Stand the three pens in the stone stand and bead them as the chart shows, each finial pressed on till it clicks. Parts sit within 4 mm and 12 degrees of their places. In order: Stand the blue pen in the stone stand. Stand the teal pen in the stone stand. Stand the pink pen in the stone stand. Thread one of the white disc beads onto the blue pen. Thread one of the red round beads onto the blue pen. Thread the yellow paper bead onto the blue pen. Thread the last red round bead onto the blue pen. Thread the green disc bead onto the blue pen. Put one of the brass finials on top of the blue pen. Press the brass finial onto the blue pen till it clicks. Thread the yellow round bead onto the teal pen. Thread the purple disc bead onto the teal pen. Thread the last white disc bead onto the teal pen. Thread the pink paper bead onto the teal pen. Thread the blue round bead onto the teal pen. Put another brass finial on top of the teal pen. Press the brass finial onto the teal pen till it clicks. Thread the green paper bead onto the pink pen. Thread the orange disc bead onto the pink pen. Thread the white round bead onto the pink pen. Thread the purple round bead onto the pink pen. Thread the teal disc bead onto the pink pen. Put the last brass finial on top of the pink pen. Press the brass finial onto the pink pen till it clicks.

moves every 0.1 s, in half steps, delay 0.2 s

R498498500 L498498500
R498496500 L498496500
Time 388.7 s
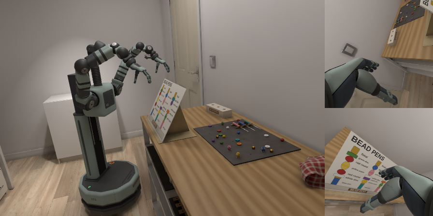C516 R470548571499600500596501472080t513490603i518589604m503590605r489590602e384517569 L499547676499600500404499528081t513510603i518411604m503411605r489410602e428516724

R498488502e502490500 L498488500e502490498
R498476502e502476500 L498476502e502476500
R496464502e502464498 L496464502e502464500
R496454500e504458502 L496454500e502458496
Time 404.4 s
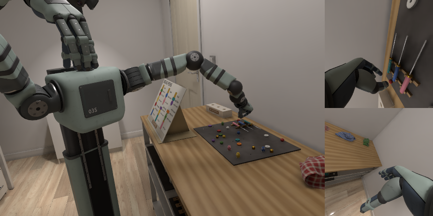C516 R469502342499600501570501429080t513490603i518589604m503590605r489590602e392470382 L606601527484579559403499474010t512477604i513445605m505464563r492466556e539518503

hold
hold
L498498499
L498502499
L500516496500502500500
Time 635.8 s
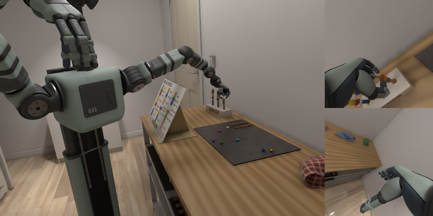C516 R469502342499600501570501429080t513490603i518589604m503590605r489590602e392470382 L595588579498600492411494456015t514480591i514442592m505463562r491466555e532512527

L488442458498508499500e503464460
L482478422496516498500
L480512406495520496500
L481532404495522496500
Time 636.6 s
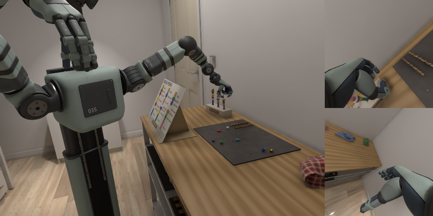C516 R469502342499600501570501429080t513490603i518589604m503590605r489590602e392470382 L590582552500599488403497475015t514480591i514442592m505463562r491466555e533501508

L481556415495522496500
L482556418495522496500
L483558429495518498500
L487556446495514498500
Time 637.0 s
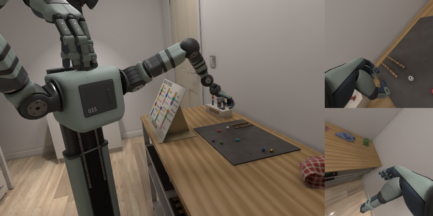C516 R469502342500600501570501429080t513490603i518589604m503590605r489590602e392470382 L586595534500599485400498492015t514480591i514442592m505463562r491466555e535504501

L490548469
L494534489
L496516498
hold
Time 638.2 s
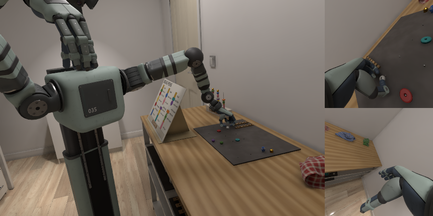C516 R469502342499600501570501429080t513490603i518589604m503590605r489590602e392470382 L585614521500598482400500500011t514477590i515445591m505464562r491466555e539514500

hold
hold
hold
Lt500496500i500504500
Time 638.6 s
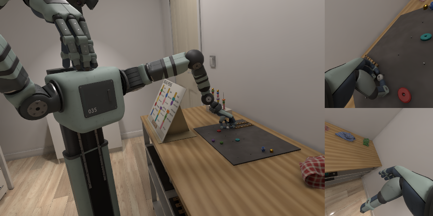C516 R469502342500600501570501429080t513490603i518589604m503590605r489590602e392471382 L585616521500598482400500500011t514477591i515444592m505464562r491466555e539517500

Lt500495499i500505500
Li500505500
Li500505500
Lt500502500i500501499
Lt501500499i501503498m500500499r500500499
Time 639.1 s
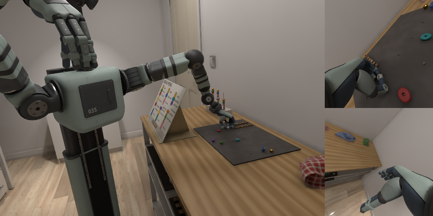C516 R469502342500600501570501429080t513490603i518589604m503590605r489590602e392470382 L585616521500598482400500500005t514473591i515448592m505464562r491466555e539517500

Lt501498498i501503497m500500497r500500497
Lt501496498i501504498
Lm500500497
Lm500500497r500500498
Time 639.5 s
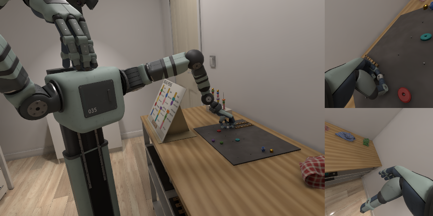C516 R469502342500600501570501429080t513490603i518589604m503590605r489590602e392471382 L585616521500598482400500500004t515474590i516450591m505464559r491466553e539517500

Lr500500498
Lm500500497r500500498
Li500503499r500500498
L497494501
L497486501
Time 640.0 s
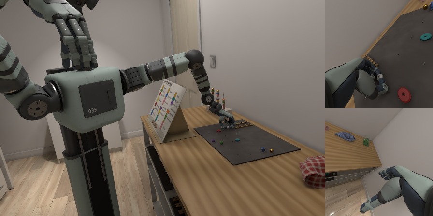C516 R469502342500600501570501429080t513490603i518589604m503590605r489590602e392471382 L585616521500598482400500500004t515473590i516450591m505464556r491466551e539517500

L497472501m500499499r500499499
L497454503
L500440520500498500500
L505430544500490500500
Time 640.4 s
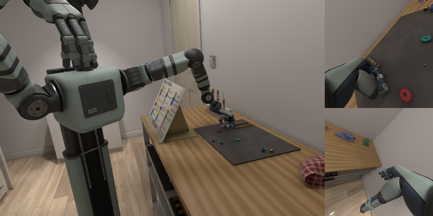C516 R469502342499600501570501429080t513490603i518589604m503590605r489590602e392471382 L585614522500598482400500500004t515473590i515450591m505463555r491466549e539515499

L509426568500484500500
L509428583500480500500
L510432590500480500500
L512432591501480498500
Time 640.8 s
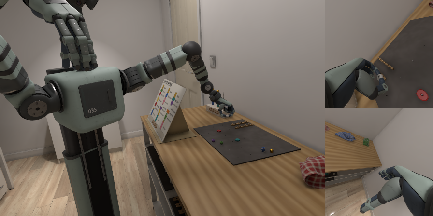C516 R468502342500600501570501429080t513490603i518589604m503590605r489590602e392470382 L586598533501598483400500492004t515473590i515450591m505463554r491465549e536505503

L510434590501478498500
L509434587500478500500
L510438590500478500500
L513446595500478500500
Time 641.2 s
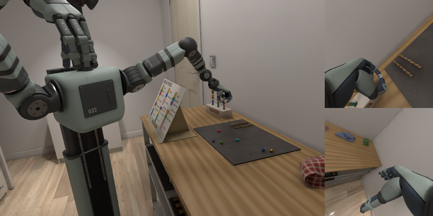C516 R469502342499600501570501429080t513490603i518589604m503590605r489590602e392471382 L589585550504598483403500478004t515473590i515450591m505463554r491465549e533502509

L512460597502480501500
L512478593503482499500
L507496573501486498500
L503510543
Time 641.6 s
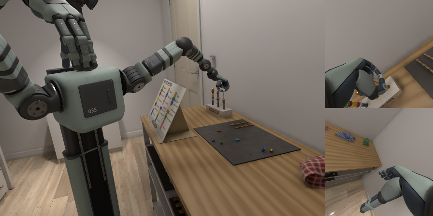C516 R468502342500600501570501429080t513490603i518589604m503590605r489590602e392471382 L592574570506599484407499462004t515473590i515450591m505463554r491465549e530502521

L500512520501496498500
hold
hold
hold
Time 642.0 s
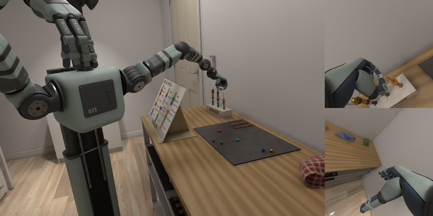C516 R469502342499600501570501429080t513490603i518589604m503590605r489590602e392471382 L594576582508599485410500456004t515473590i515450591m505463554r491465549e528506530

hold
L500502491
L502506481
L503508484
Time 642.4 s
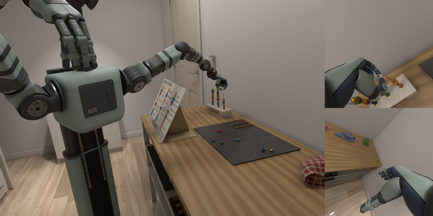C516 R468502342500600501570501429080t513490603i518589604m503590605r489590602e392471382 L594576581508599485410500455004t515473590i515450591m505463554r491465549e528506529

L499508493
L496508498
L496508500
L497514501
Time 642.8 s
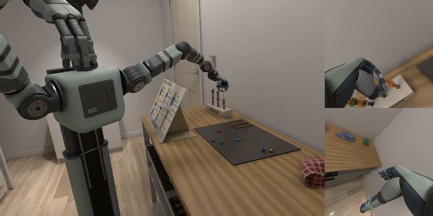C516 R469502341499600501570501429080t513490603i518589604m503590605r489590602e392471382 L595578578508599485410500456004t515473590i515450591m505463554r491465549e529506528

L497522501
L497530501
L498534499
L498532499
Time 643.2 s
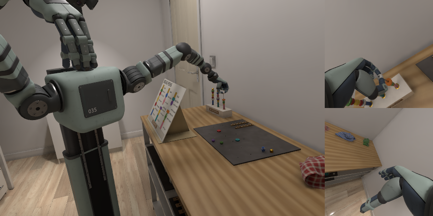C516 R468502342500600501570501429080t513490603i518589604m503590605r489590602e392471382 L594582579508599485410500456004t515473590i515450591m505463554r491465549e530509528

L497526501
L497512501
hold
hold
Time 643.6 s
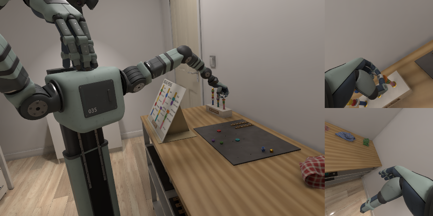C516 R469502342499600501570501429080t513490603i518589604m503590605r489590602e392471382 L595589579508599485410500456004t515473590i515450591m505463554r491465549e530512529

hold
Lt500499500i500501500
Lt500501500i500499500
hold
Lt500501500i500499500
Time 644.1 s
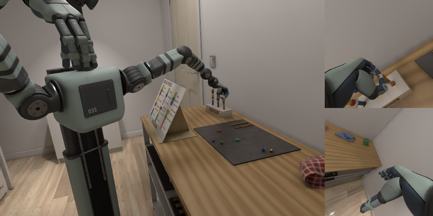C516 R469502342500600501570501429080t513490603i518589604m503590605r489590602e392471382 L595589579508599485410500456005t515474590i515450591m505463554r491465549e530512529

Lt500501500i500499500
Lt500504500i500497500
Lt500503500
Li500497500m500501503r500501503
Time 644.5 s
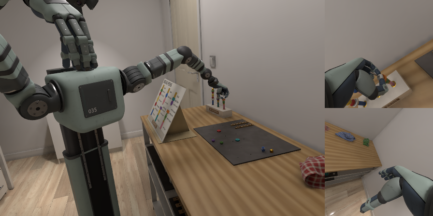C516 R469502342500600501570501429080t513490603i518589604m503590605r489590602e392471382 L595589579508599485410500456007t515475590i515448591m505463554r491465549e530512529

Lm500500505r500501504
Lm500500505r500501505
Li500499500m500500505r500500504
L498494499i499499500
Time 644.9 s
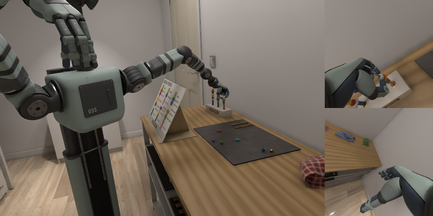C516 R469502342500600501570501429080t513490603i518589604m503590605r489590602e392471382 L595589579508599485410500456011t515478590i515445591m505463557r491466551e530512529

L498474499
L496450498m500500501
L493430490500498500500
L488424477500494500500
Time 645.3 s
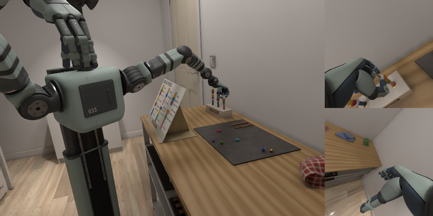C516 R469502342499600501570501429080t513490603i518589604m503590605r489590602e392471382 L595587579508599485410500455012t515478590i514444591m505463561r491466555e530511529

L476452446500484500500e510450417
L463488416500476500500e518458381
L460512403500470500500
L458524407500466500500
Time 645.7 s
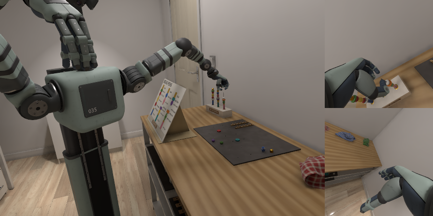C516 R468502342500600500570501429080t513490603i518589604m503590605r489590602e392471382 L592574573509599485413500450012t515478590i514444591m505463562r491466555e530501519

L455530410499466502500
L454532407497466501500
L454534405497466501500e481510380
L453536403499466502500
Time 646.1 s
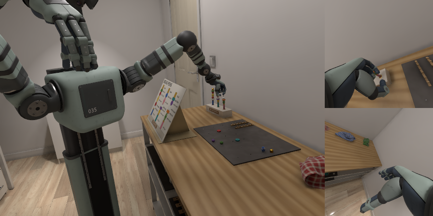C516 R469502341499600501570501429080t513490603i518589604m503590605r489590602e392470382 L584579553512599488427501431012t515478590i514444591m505463562r491466555e531496492

L453536403499468502500
L453534403499468502500
L454534405499466502500
L454534405500466500500
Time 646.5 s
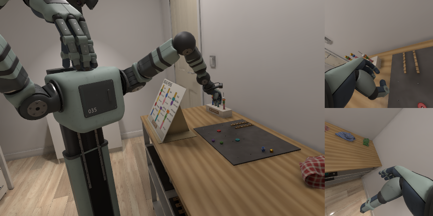C516 R469502341499600501570501429080t513490603i518589604m503590605r489590602e392470382 L573587529515599491449500414012t515478590i514444591m505463562r491466555e523499462

L455536404500466500500e440530414
L457536404499466502500e440528428
L457536404499466502500e446510450
L457536409500466500500e462490477
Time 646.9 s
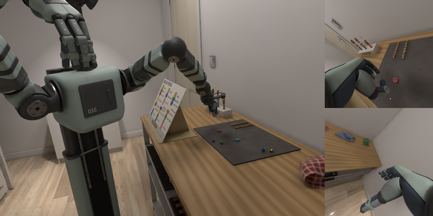C516 R468502342500600501570501429080t513490603i518589604m503590605r489590602e392470382 L565593511516599495469500405012t515478590i514444591m505463562r491466555e513503447

L464538423500470500500e487486499
L472542440497476501500e506496507
L483540464497486501500e512510503
L494532484e512518499
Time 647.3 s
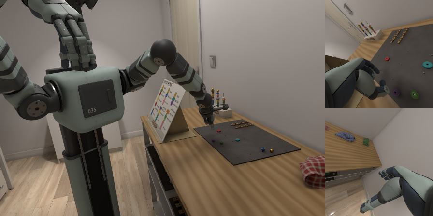C516 R468502341500600501570501429080t513490603i518589604m503590605r489590602e392470382 L556603490517599500495501400012t515478590i514444591m505463562r491466555e506503441

L497520497
hold
hold
hold
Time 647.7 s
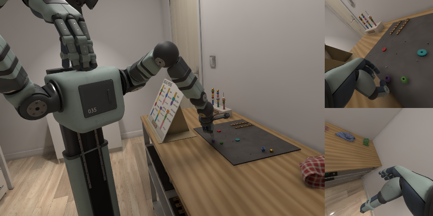C516 R468502341500600501570501429080t513490603i518589604m503590605r489590602e392470382 L555608487517599500499500400012t515478590i514444591m505463562r491466555e507505441

hold
hold
L501500503
hold
hold
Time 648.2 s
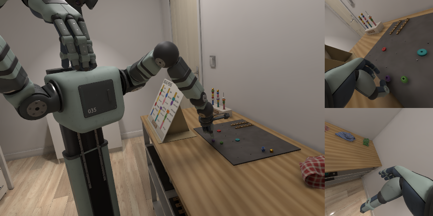C516 R468502341500600501570501429080t513490603i518589604m503590605r489590602e392470382 L555608487517599500499500400012t515478590i514444591m505463562r491466555e507506441

hold
L504510502
L508520501
L507524503
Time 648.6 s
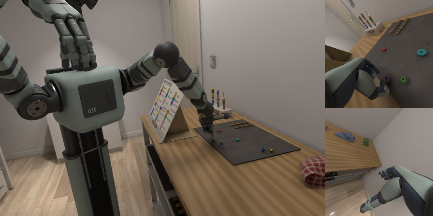C516 R468502341500600501570501429080t513490603i518589604m503590605r489590602e392470382 L555609487517599500499500400012t515478590i514444591m505463562r491466555e508506441

L505522502
L501520503
L499514502
L497508501
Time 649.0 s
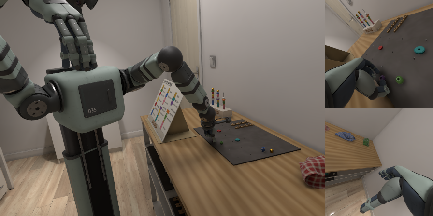C516 R468502341500600501570501429080t513490603i518589604m503590605r489590602e392470382 L557614487517599500499500400012t515478590i514444591m505463562r491466555e510510441

hold
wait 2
Lt500497500i500503500
Lt500496500i501505500
hold
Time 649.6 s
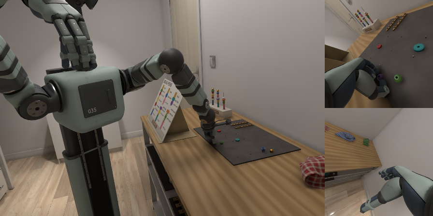C516 R468502341500600501570501429080t513490603i518589604m503590605r489590602e392470382 L557616487517599500499500400012t515478590i514444591m505463562r491466555e511512441

Lt500497500i501505500
Li500505500
Lt500500501i500501500
Lt500500499i500502499
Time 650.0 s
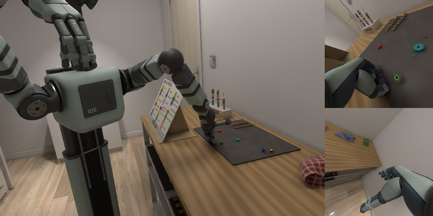C516 R468502341500600501570501429080t513490603i518589604m503590605r489590602e392470382 L557615487517599500499500400005t515474590i515449592m505463562r491466555e511511441

Lt500498498i501503497m500500497r500500498
Li500503498
Lt500496499i500504499r500500498
Lm500500497r500500498
